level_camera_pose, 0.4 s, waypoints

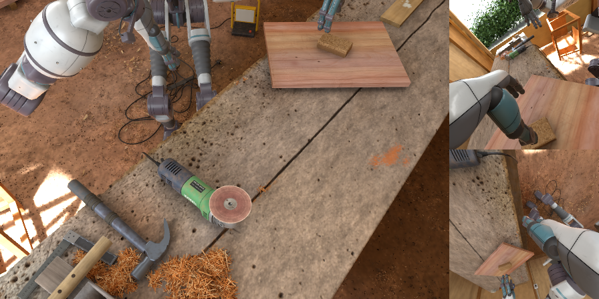R -67 572 775, 94 22 27, -31 88 36, 35, tips 72 128 92, 38 177 119, 6 189 126. L 357 693 1047, 0 100 -1, 55 1 83, 100, tips 21 2 153, 30 -118 155, 5 -118 155. Camera 865, 1 81 59, 100 -1 0
R483643444594522527469588536035t500500500i500500500m500500500 L589673512500600499555501583100t500500500i500500500m500500500

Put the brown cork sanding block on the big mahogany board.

Rt500500499 L583665511499600499555501583100
